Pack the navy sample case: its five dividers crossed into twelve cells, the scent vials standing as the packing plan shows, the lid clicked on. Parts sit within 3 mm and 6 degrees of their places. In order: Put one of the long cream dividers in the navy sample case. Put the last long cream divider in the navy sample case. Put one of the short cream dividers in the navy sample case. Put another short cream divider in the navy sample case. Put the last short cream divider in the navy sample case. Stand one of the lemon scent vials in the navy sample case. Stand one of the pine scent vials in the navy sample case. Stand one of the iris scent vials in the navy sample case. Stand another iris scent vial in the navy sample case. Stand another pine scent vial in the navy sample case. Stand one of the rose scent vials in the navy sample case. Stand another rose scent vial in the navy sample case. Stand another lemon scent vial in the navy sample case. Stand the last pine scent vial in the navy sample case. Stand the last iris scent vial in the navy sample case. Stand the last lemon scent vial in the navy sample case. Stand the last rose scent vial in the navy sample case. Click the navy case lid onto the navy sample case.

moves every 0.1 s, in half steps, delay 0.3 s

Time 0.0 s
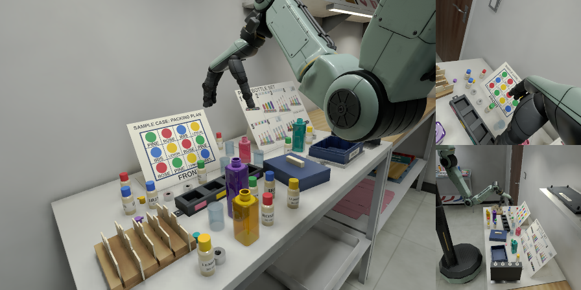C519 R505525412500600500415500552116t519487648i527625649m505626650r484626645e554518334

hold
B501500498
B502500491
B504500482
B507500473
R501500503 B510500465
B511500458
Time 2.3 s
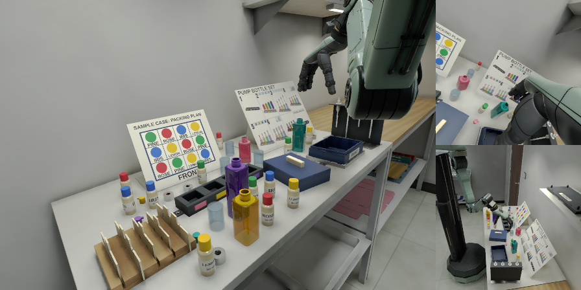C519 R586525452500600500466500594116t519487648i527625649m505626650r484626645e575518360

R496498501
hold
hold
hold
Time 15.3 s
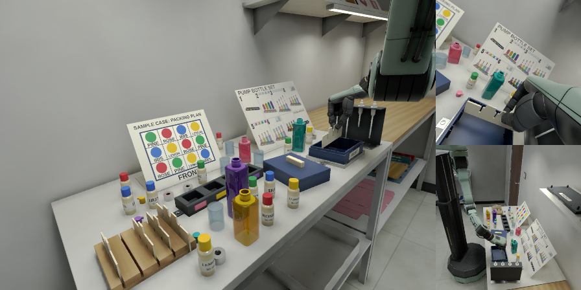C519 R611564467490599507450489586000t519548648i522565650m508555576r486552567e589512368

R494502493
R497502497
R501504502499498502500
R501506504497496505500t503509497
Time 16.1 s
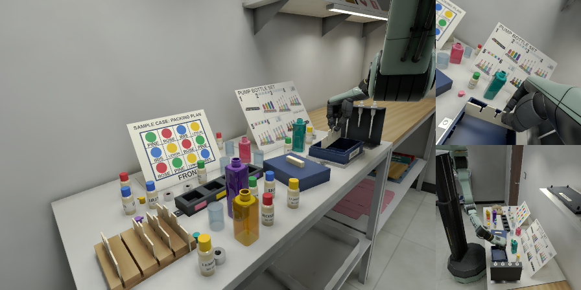C519 R610566467487599505448489585000t520548648i522565650m508555576r486552567e590510370

R502506499500502500500
R502504499
hold
hold
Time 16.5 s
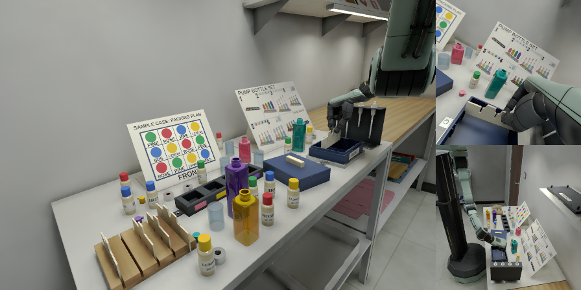C519 R610568468485599503449490585000t520548648i522565650m508555576r486552567e591509371

hold
R500512500
R501524502
R501530502
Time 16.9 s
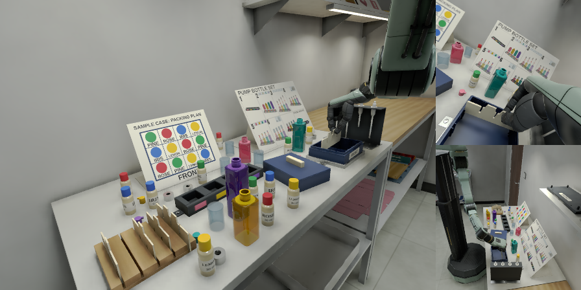C519 R611568468486599503449490585000t520548648i522565650m508555576r486552567e591509371

R500530500
R499526498
R499520498
R500512500
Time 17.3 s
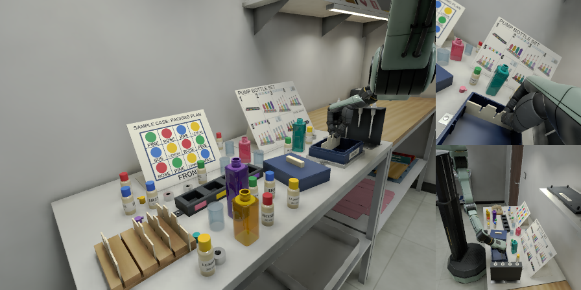C519 R611574468485599503449490585000t520548648i522565650m508555576r486552567e592509372

hold
hold
Rt501506498i501493497
Rt500502499i500498499
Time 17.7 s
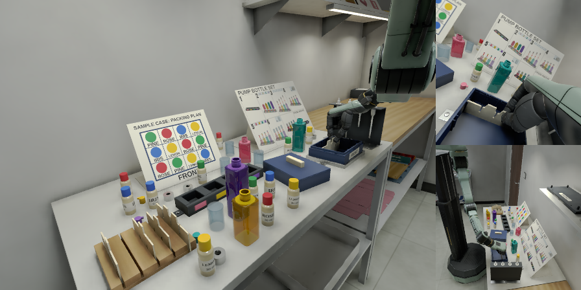C519 R611577468486599503449490585000t520547648i522565650m508555576r486552567e592508372

Rt501500500i500501500
Rt500499500
Ri500501500
Rt500499500i500501500
Rt500497500i499503500
Rt500495500i499506500m500498503r500499503
Ri499505500m500499504r500499506
Rm500499509r500499506
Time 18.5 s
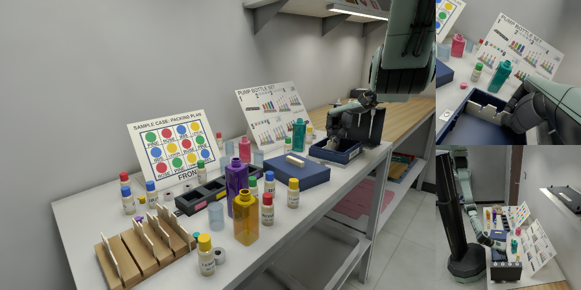C519 R611577468486599503449490585000t520545648i522567650m508555576r486552567e592508372

R500496500m500500506r500499507
R500478500m500501505r500499506
R497460497m500500503r500498505
R484454488500494500500m500500503
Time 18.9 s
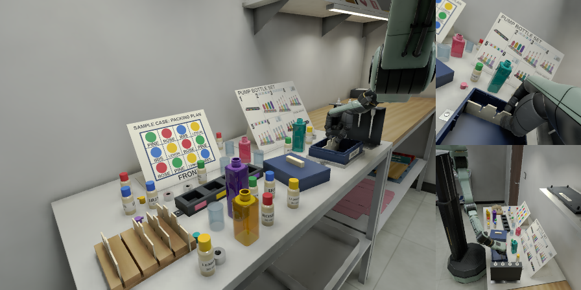C519 R611576468486599503449490585003t519541648i521572650m508553584r487550576e592508372

R464458477500488500500
R439466462500482500500m500500502
R421472451500476500500
R413482445499474498500m500499502
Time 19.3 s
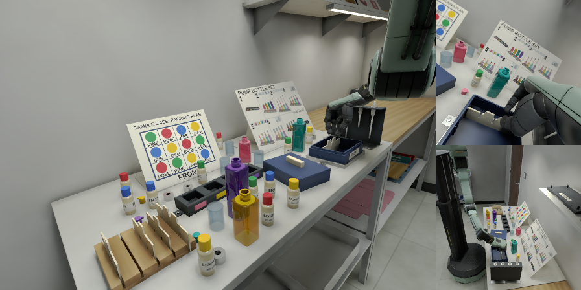C519 R607568465486599503446490583003t520541648i521572650m508553587r487548580e589511369

R410488443500472500500
R408494442498472501500
R408496442498472501500
R410496443500472500500
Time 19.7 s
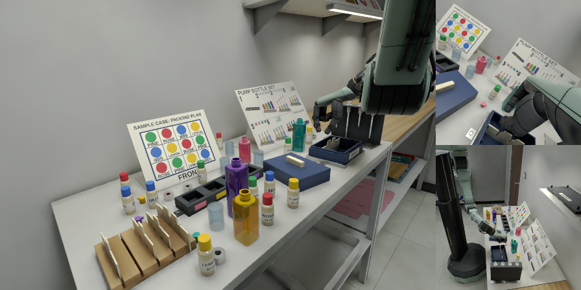C519 R586563452487599501429490570002t520541648i521572650m508552590r487548580e579518360

R410496441500470500500
R410496441498470501500
R410498443499472502500
R410498443501472502500
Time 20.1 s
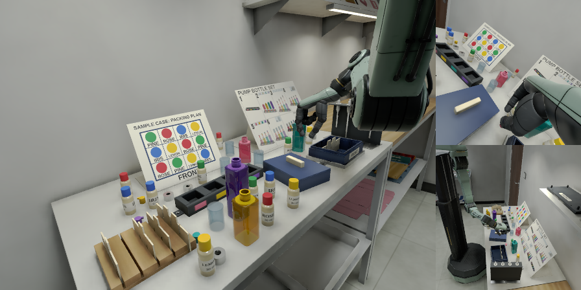C519 R569562440489599499417491555002t520541648i521572650m508552590r487548580e571522350

R410496441500472500500
R408496442500472500500
R410498441501472502500
R410498441501472502500
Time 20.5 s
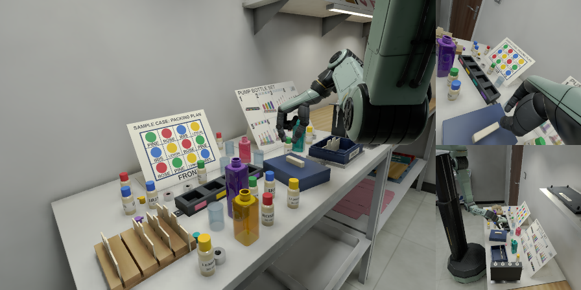C519 R550561428490599498407492537002t520541648i521572650m508552590r487548580e564524341

R410496443501472502500
R410496443499474502500
R410498441499474502500
R410498441501472502500
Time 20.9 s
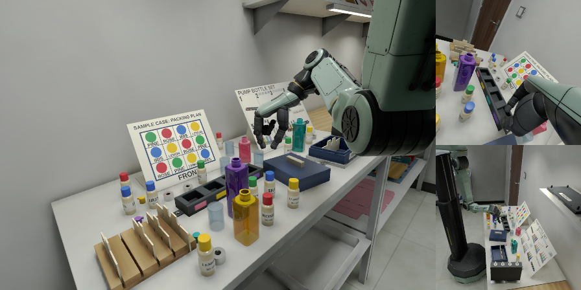C519 R527560413492600496401492514002t520541648i521572650m508552590r487548580e560525333

R410496441501472502500
R410496441501472502500
R411498441501474502500
R413500438501474502500
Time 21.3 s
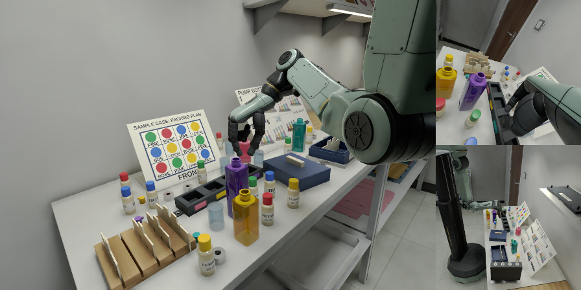C519 R510559402493600495400493495002t520541648i521572650m508552590r487548580e559526329

R412500436501474504500
R412500436501474504500
R414502436501474504500
R414508436501474504500
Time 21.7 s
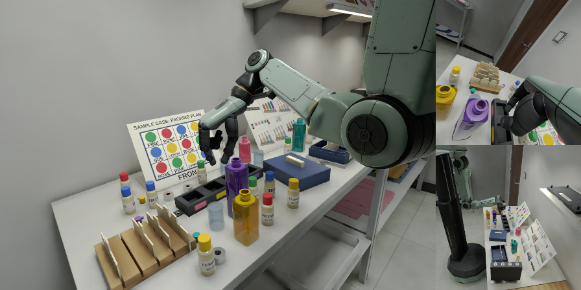C519 R491559388494600496403493475002t520541648i521572650m508552590r487548580e558526328

R417512437501476504500
R425520443501478502500
R436528452501482502500
R460536470499490504500
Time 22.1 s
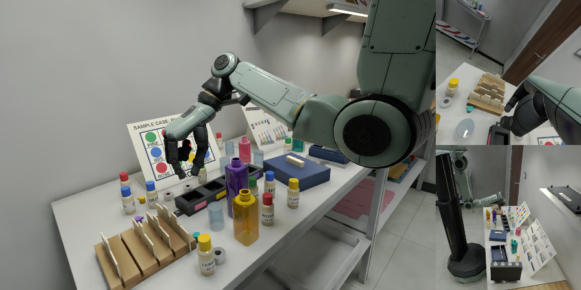C519 R472560374495600496410494457002t520541648i521572650m508552590r487548580e555526331

R484540488
R497526497
hold
hold
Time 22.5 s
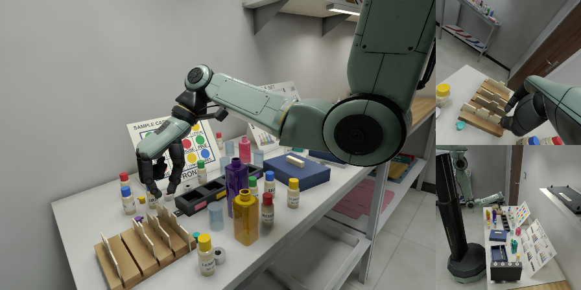C519 R463568367495600496414493449002t520541648i521572650m508552590r487548580e553525332

R498500501
hold
hold
R500514494502498499500
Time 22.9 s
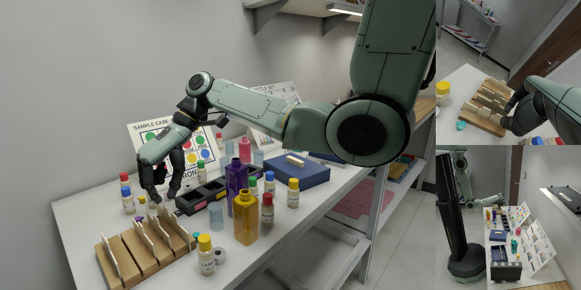C519 R463569367494600496414493449002t520541648i521572650m508552590r487548580e553525331

R499528488501498498500
R499534488
R499530496
R500518500
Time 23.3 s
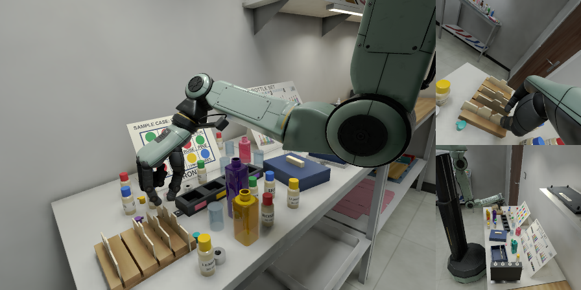C519 R463573365495600496414494449002t520541648i521572650m508552590r487548580e553525331

hold
hold
Rt500501500i500498500
Rt500504500i501495500
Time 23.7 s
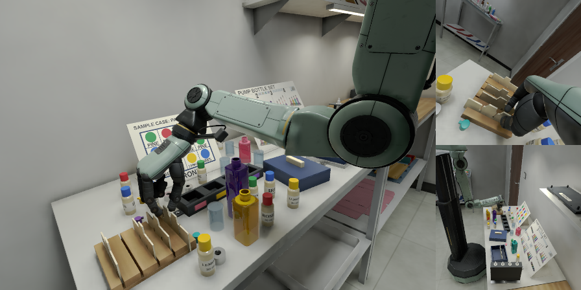C519 R463576365495600496414494449002t520541648i521572650m508552590r487548580e554525331

hold
Rt500504500i501495500
Rt500503500i501495500
Rt500503500i500495500
R500496500t500499500i500497500
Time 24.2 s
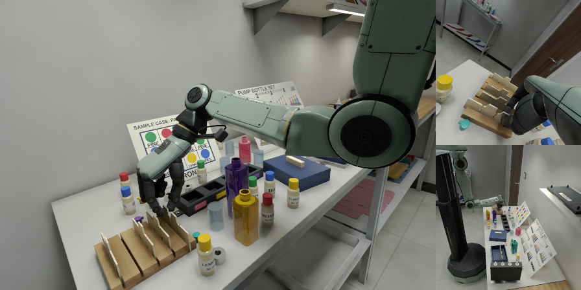C519 R463576365495600496414494449000t520544648i522568650m508552590r487548580e554525330

R500480500t500503499i500496498m500500499r500501499
R500460500t501508498i502493497m500500496r500500497
R500446500t501511496i501492496r500500496
R501440504t501510497m500500496
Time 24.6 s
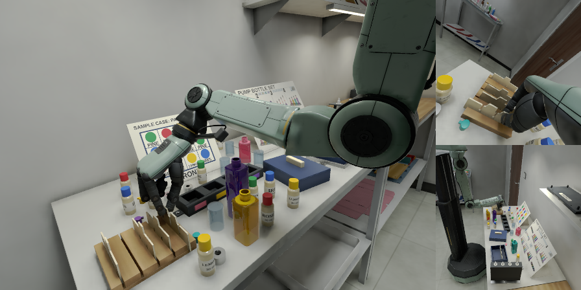C519 R463574365495600496414494449000t519545649i522564651m508552590r487548579e554525331

R511436516500506500500i502490497m500500496r500500497
R522432533500512500500i502490497m500500496r500500497
R536434552498518501500m500500496r500500497
R547438567498524501500m500500496r500501497
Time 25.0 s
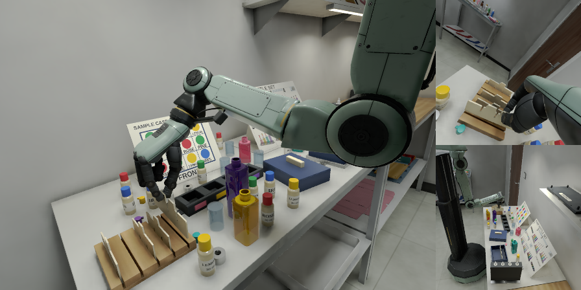C519 R464561366494600497413494450000t520547648i522564650m508552584r487548575e553525332

R554444576498528501500m500500496r500501497
R555450580500528500500
R557456581499528498500m500501497r500501497
R561460580499530498500
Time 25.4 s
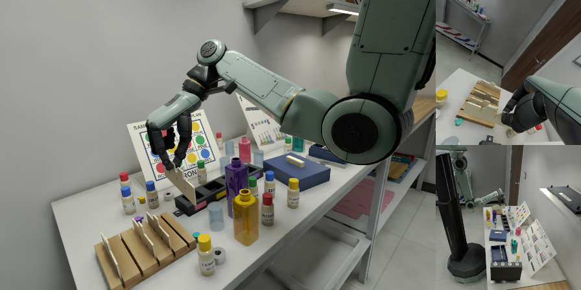C519 R472548378493600497407492463000t520547648i523564650m508552580r487549571e553525334

R566466576502530499500
R572472575502530499500m500501499r500502499
R579482570501530498500
R586490564501528498500
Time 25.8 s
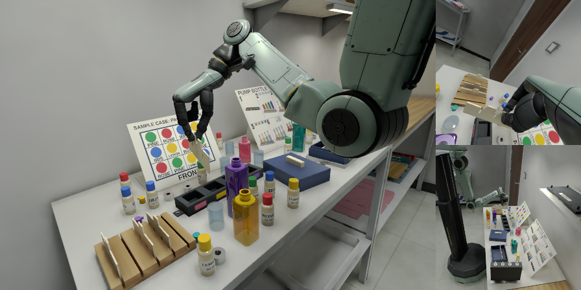C519 R485539395491600498402491485000t520547648i523564650m508553576r486550568e553525339

R590498559502526499500
R596504555502526499500
R598508550501526498500
R597510546501524498500
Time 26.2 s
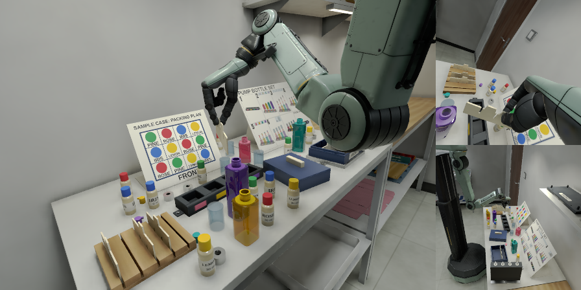C519 R503535410491600501401491506000t520547648i523564650m508554575r486552567e557524341

R599512544501524498500
R598514542501524498500
R599512544501524498500
R600512543501522496500
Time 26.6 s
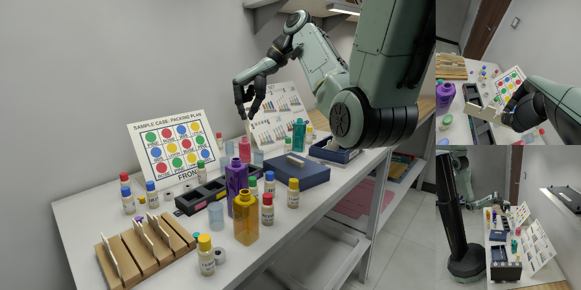C519 R524537421491600503404490525000t520547648i523564650m508554575r486552567e560524342

R600512543501522496500
R600512543501524498500
R600512543501524498500
R600514541501522498500
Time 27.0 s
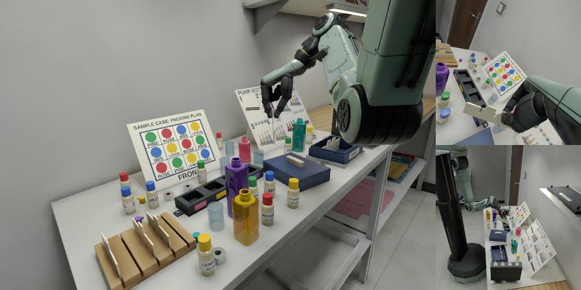C519 R546539430492600505409491541000t520547648i523564650m508554575r486552567e565524345

R600514541501522498500
R600514541501524496500
R600514543501524496500
R599514544501524498500
